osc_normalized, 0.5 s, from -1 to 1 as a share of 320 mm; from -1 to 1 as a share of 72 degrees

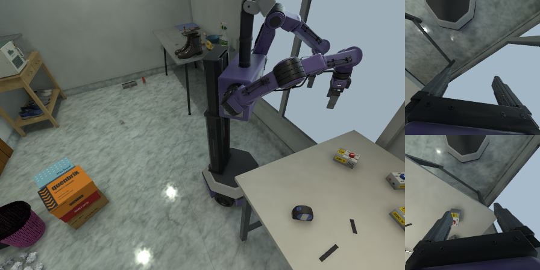R 490 -20 252, 0 0 -100, 0 100 0, 94. L 401 296 176, 0 0 -100, 0 100 0, 94. Base. Camera 311 -1002 831, -36 64 -67, 90 42 -9

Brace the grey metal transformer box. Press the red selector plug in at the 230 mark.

[0.000, 0.000, 0.000, 0.000, 0.000, 0.000, -1.00, 0.000, 0.000, 0.000, 0.000, 0.000, 0.000, -1.00, 0.136, -0.016, -0.199]
